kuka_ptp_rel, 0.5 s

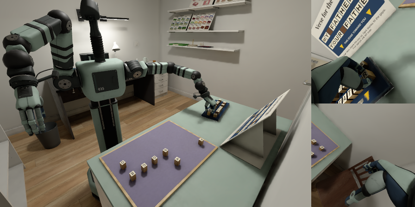R joints 165 -13 -38 114 -39 -18 -2, 482 -291 303, 0 0 -100, 100 0 0, 81, tips 13 -10 103, 18 89 104, 3 90 105, -11 90 102. L joints 150 94 25 82 47 10 -81, 439 608 43, 0 1 -100, -92 -40 0, 7, tips 13 -25 104, 13 -52 105, 6 -38 53, -8 -37 47. Torso joints 692. Base. Camera 1002 -182 561, -76 46 -45, 52 85 -1

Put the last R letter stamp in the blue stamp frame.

L: PTP_REL {A1 -0.70, A2 -0.63, A3 -1.55, A4 -0.27, A5 -2.03, A6 -0.70, A7 0.60}
L: GRIP(0.0)
